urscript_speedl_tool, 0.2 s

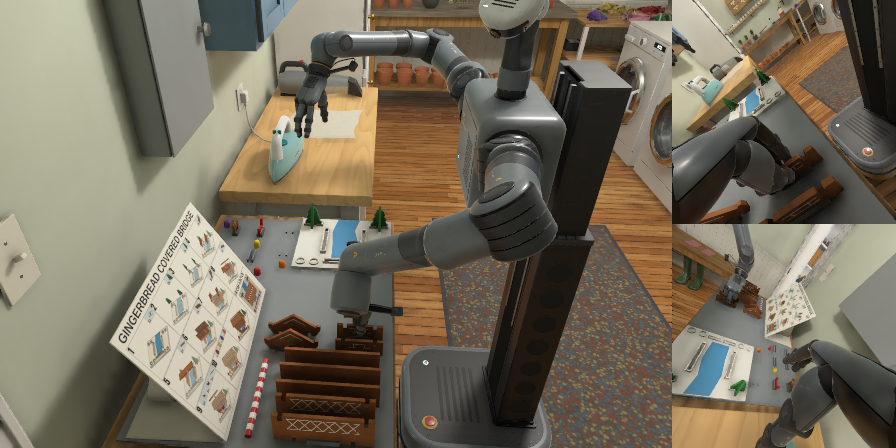R -67 560 1322, 0 100 0, -49 0 -87, 96, tips 17 -13 122, 29 106 123, 6 107 125, -13 40 67. L 48 814 783, 1 100 1, -8 1 -100, 2, tips 17 -38 123, 24 -56 125, 6 -57 124, -13 -42 56. Base. Camera 1638, 0 56 83, 100 1 0

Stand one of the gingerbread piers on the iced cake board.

speedl(in_tool([0.000, 0.000, 0.000, 0.00, 0.00, 0.00]), a=5) # right
rq_move(0) # right
set_thumb([-0.003, 0.038, 0.011]) # right
set_index([0.001, -0.008, 0.007]) # right
set_middle([0.000, -0.005, 0.003]) # right
set_ring([0.000, 0.000, 0.000]) # right
speedl(in_tool([-0.002, 0.000, -0.042, 0.00, 0.00, 0.00]), a=5) # left
rq_move(255) # left
set_thumb([0.000, 0.000, 0.000]) # left
set_index([0.000, 0.000, 0.000]) # left
set_middle([0.000, 0.000, 0.000]) # left
set_ring([0.000, 0.000, 0.000]) # left
set_base([0.000, 0.000, 0.00])
